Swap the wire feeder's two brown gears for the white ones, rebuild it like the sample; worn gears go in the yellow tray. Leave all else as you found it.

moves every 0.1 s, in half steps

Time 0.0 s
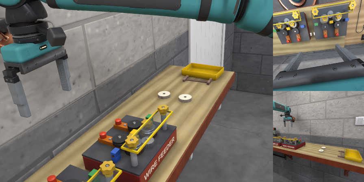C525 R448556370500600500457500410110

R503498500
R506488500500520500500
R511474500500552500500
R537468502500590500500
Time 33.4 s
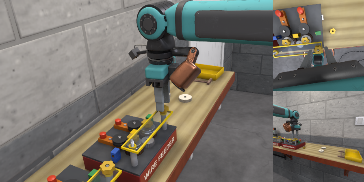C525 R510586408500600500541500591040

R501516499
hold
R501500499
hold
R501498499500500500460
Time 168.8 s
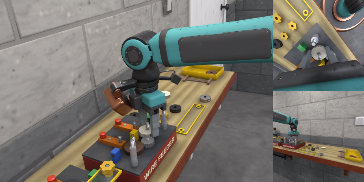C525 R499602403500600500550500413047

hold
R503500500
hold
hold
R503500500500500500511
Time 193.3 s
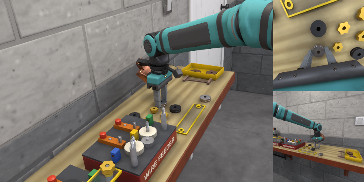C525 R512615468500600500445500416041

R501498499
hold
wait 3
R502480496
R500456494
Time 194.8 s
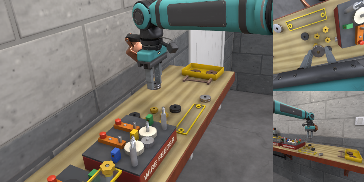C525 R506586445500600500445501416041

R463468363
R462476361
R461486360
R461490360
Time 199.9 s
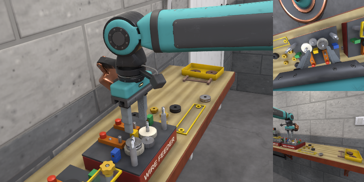C525 R493585391499600500445500416054

R582450604
R589468611500496497500
R593482616501496499500
R594492617501496499500
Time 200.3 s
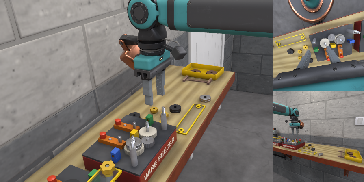C525 R505579407499600499446499416054

R594498617501496499500
R594502617501496499500
R594504617503494497500
R594508617
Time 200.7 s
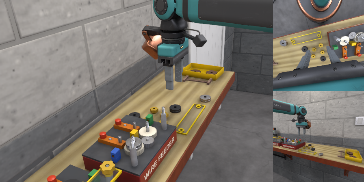C525 R522578430499600499449499414054

R594516617503494497500
R594522617
R593534616501496499500
R589544611501496499500
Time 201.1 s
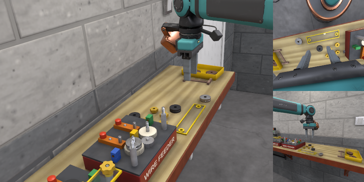C525 R538581450499600500451499413054

R583564605501496499500
R577580595501496499500
R562600576
R546608556501496499500
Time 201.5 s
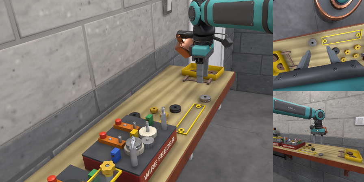C525 R550592465499600500453499412054

R527598532
R514576515
R506544503
hold
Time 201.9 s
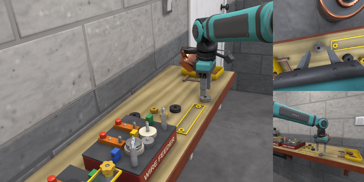C525 R555609471499600500454500411054

hold
hold
R500498497
hold
hold
R500498497
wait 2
R500510497
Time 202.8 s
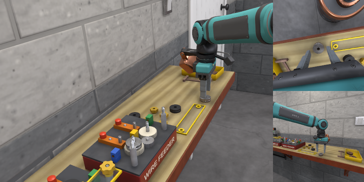C525 R555609471500600500454500411054

R500524497
R500532497
R500530497
R500518497
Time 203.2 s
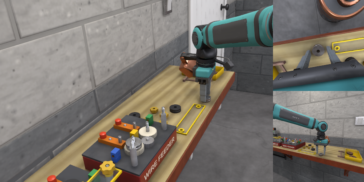C525 R554614471500600500454500411054

hold
hold
R501498499500500500460
R501498499500500500460
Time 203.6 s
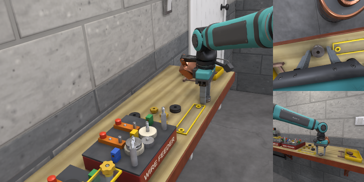C525 R554615471500600500454500411053

R501498499500500500460
R500498497500500500490
R500498497500500500490
R500498497500500500490
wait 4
R500478497
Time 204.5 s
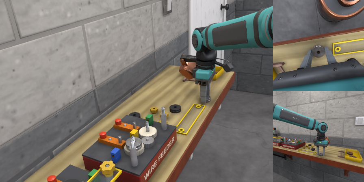C525 R554615471500600500454500411041

R499456496
R496420490
R488394481
R475380464
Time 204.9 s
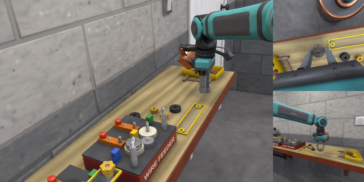C525 R553602469500600500454500411041

R460378447
R446392430
R434406417
R426426405
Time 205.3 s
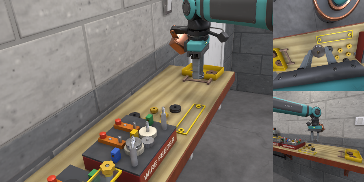C525 R543584457500600501454501411041

R418440396
R415454393
R413464390
R411476389
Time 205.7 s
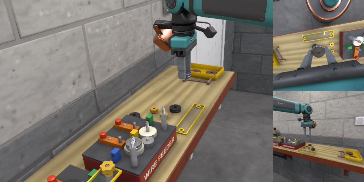C525 R529576439501600501454501411041

R410482387
R410490387
R410496387
R410508387
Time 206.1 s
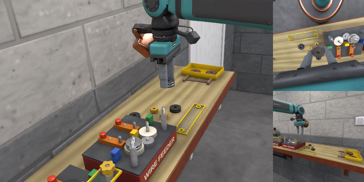C525 R515575423501600501454501411041

R413520390
R421544402
R434562419
R456570446
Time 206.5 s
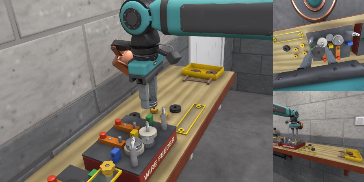C525 R500582404500600501454501411041

R477562469
R493540487
R500518497
hold
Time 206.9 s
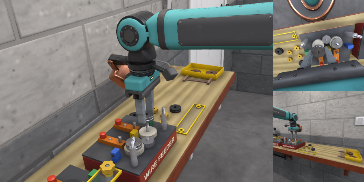C525 R498589402500600500454500411041

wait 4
R503498500
hold
hold
R503508500
R503518500
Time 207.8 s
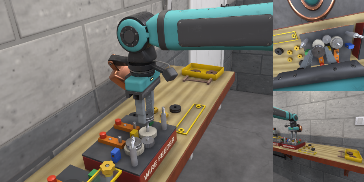C525 R498590402500600500454500411041

R503528500
R501530499
R501528499
R501524499
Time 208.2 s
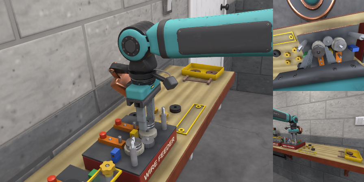C525 R498596402500600500454500411041

R503514500
hold
hold
hold
R501508499
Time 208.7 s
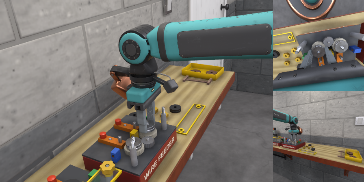C525 R498597402500600500454500411041

R501516499
R501516499
hold
hold
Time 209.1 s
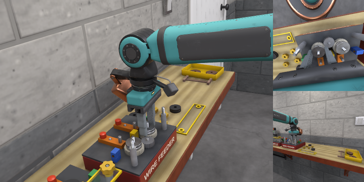C525 R498599402500600500454500411041

R501500499500500500513
hold
hold
hold
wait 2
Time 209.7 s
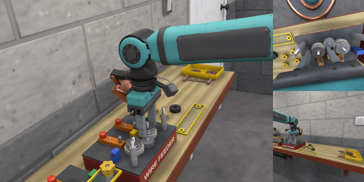C525 R498600402500600500454500411054

R501480501500502500500
R501458504500506500500
R496432522500522500500
R491420546500542500500
